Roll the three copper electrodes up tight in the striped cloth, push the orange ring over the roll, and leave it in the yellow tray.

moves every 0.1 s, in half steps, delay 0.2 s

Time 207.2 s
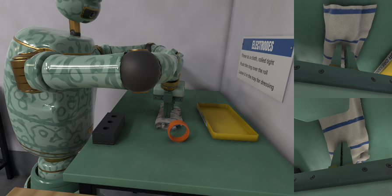C517 R523576430503598517598500482003e496518353 L527576451497599483598500482002e505518528

R485454503 L485456503
R485458503500500500500 L485458503
R493476500 L493476500
R498492499
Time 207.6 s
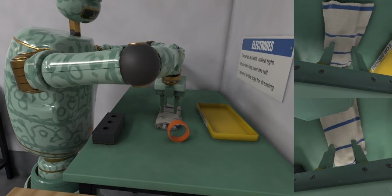C517 R522569430503599517598500483040e495512353 L526568451497598483598500482039e504513529

hold
hold
R498488471508500498510 L511492493500500500530
R498476439515500497520 L525488485501506498535
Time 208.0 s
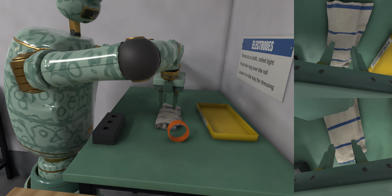C517 R522567430503598517598500482040e495511353 L526567451497598483598500482039e504513529

R499474426518500497500 L524494479506536494500
R499476426518500497508 L518504481509568489505
R501484422517494494500 L516510481511582485500
R503494416517488491509 L514512480509584484505
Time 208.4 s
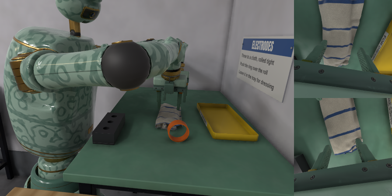C517 R522562417505596528598500482068e485515335 L530566448497599486593498463080e507514522

R505500412518486489500 L515512479511586485500
R505502412518486489509 L514512480511586485505
R504502410518488489500 L514514480509584484500
R503500419518488489500 L513518482508582486500
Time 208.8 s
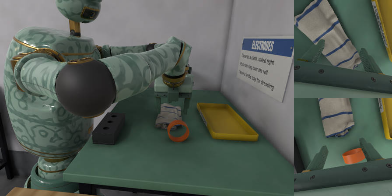C517 R523561398509590542599495491086e470523319 L534568443501600494550495413090e509520513

R501500450511492493500 L509534484509574489500
L505548487509560489500
L503538495504534493500
L499520497
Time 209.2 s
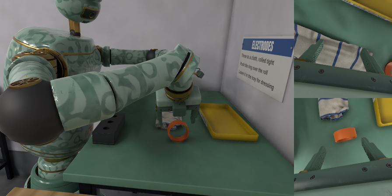C517 R523562384511585552599489497086e460526313 L537575439508600498492499400090e509529508

L498512499
L500512500
L502508501
L504502500
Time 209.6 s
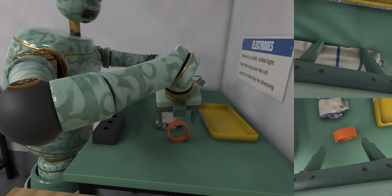C517 R523561384511585551599489497086e460526313 L537580439510599498482500402090e509533508

L513502498
L521502496
L525502496
L527502497
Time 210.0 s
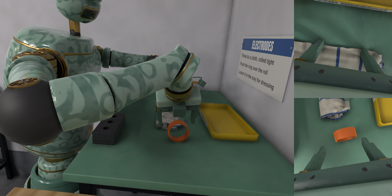C517 R523561384511585551599489497086e460526314 L539580438510599498482499402090e509533506

L528502495
L525498496501500498500
L503482499
L479462504
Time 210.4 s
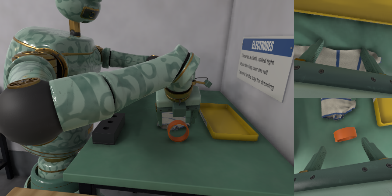C517 R523561384511585551599489497086e460526314 L545580437510600498482499402090e509533503

L471452506
L472454505
L484474504
L495492501
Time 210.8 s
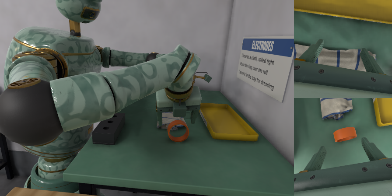C517 R523561384511585551599489497086e460526314 L542572438511599498482500402090e509527506

L497498501
hold
L497500501500500500468
L498512503499500497500
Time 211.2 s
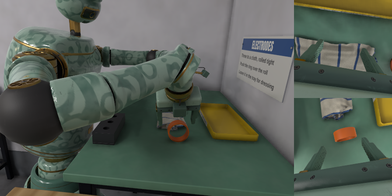C517 R523562384511585551599489497086e460526314 L540570438510599498482500402090e509526506

L497526505498500492460
L496532507499500490468
L496530507498500492500
L497524505
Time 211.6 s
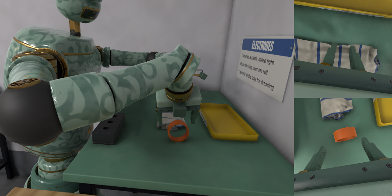C517 R523561384511585551599489497086e460526314 L540575439515599497482500402026e509530509

L498516503
L499514502
L500512500500500500495
L500506500
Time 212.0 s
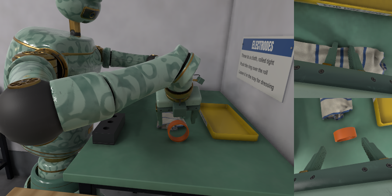C517 R523561384511585551599489497086e460526314 L539580440517599497482500402026e509534510

L500504500501500498497
hold
L500504500500500500497
hold
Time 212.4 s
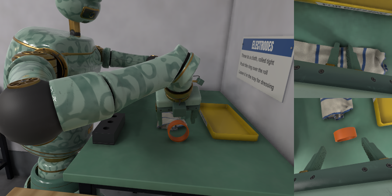C517 R523561384511585551599489497086e460526314 L539580440518598497482500402018e509534510

L499504502500500500495
hold
L499504502500500500497
hold
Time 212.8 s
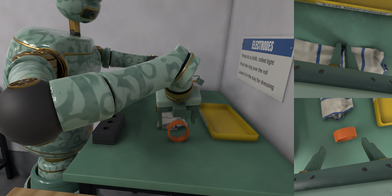C517 R523562384511585551599489497086e460526314 L539580440517598496482500402011e509534510

L500504500502500501495
hold
hold
L502498501
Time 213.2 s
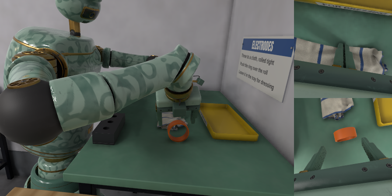C517 R523561384511585551599489497086e460526314 L539580440517598497482500402002e509534510

L504492500
L513490498
R498498499 L521492496
L524496495
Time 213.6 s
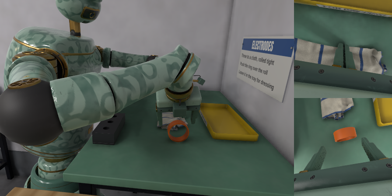C517 R523561384511585551599489497086e460526314 L541579440517599497482500402002e509533509

L525496496
L525494496
L524494495
L514498496
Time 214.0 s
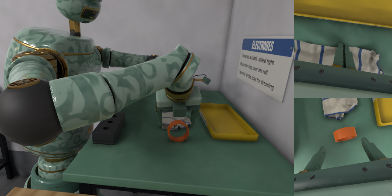C517 R523561384511585551599489497086e460526313 L547578439517599497482500402002e509533506

hold
hold
L499498502
hold
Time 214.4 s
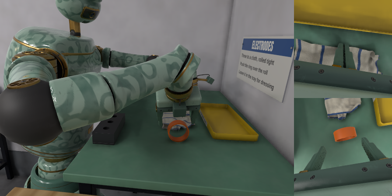C517 R523561384511585551599489497086e460526313 L549578438517598497482500402002e509533505

hold
L502500501
hold
L500498500
hold
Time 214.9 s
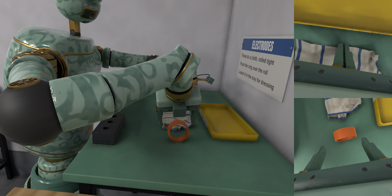C517 R523561384511585551599489497086e460526313 L549578438517599497482500402002e509533505

hold
hold
L500502500500500500512
L498504499500500500526
L497506501
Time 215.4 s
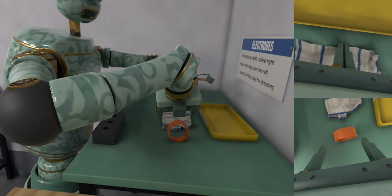C517 R523561384511585551599489497086e460526313 L549578438517598497482500402012e509533505

L497500501500500500522
L490476501
L479454504500500500516
L459462506500500507500
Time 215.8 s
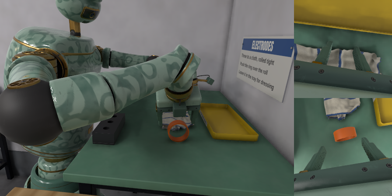C517 R523562384511585551599489497086e460526313 L548577438517599497482500402050e509532505

L442484508502500517517
L437498509504500521500
L439504509504500521500
L459510506
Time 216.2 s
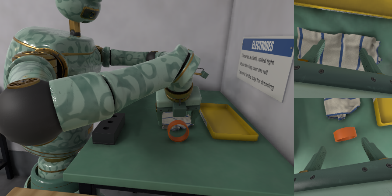C517 R523561384511585551599489497086e460526313 L537572440508600498482500402084e509527508

L480514502
L490518501501500503500
L495518501
L495512501
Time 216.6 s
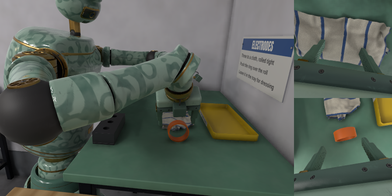C517 R523561384511585551599489497086e460526313 L531575441502600499482500402084e509528510

L495504501
L486504504
L475504504
L469504505
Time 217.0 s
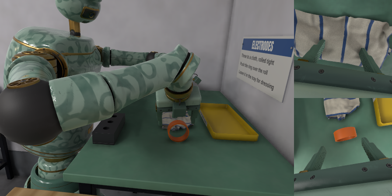C517 R523561384511585551599489497086e460526313 L530576441502600499482500402084e509529511

L468504507
L469504505
L469504505
L469504505
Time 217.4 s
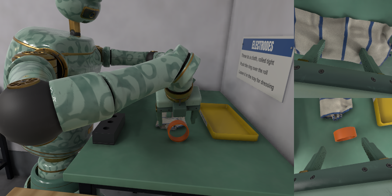C517 R523561384511585551599489497086e460526313 L523576442502600499482500402084e509528513

L474500506500500500506
L485482503
L499464497502492501504
L504466489498456503500
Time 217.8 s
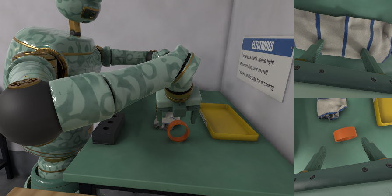C517 R523562384511585551599489497086e460526313 L518575443502600499482500402090e509526515

L504476481494418506503
L502482476494404506500
L503484474496400507504
L503486474496398507500
